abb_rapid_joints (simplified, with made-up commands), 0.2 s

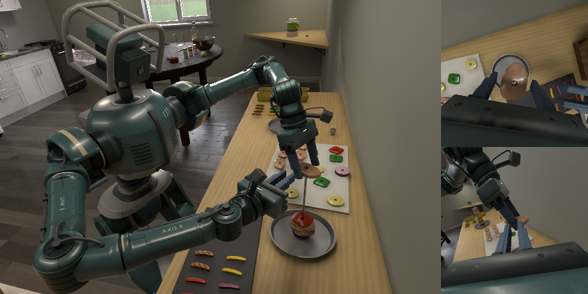R joints 84 34 -89 91 -5 24 -91, 528 61 283, 16 99 -3, 99 -16 -1, 14. L joints 114 37 -101 94 -85 79 46, 544 153 261, 34 -6 -94, -18 -98 0, 70. Torso joints 377. Base. Camera 764 -464 704, -56 67 -50, 80 60 -9
T_ROB_R: MoveAbsJ [83.7,34.1,-88.8,91.3,-5.1,23.5,-90.6], v10, fine, tool0;
T_ROB_R: g_MoveTo 14.2;
T_ROB_L: MoveAbsJ [114.4,37.2,-101.1,93.8,-85.0,78.6,46.1], v10, fine, tool0;
T_ROB_L: g_MoveTo 69.7;
Set_torso [377.3];
Set_base [0.0,0.0,0.0];

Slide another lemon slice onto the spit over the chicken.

T_ROB_L: MoveAbsJ [116.0,36.9,-100.1,93.2,-83.6,80.7,46.1], v100, fine, tool0;
Set_base [-0.1,0.0,0.0];
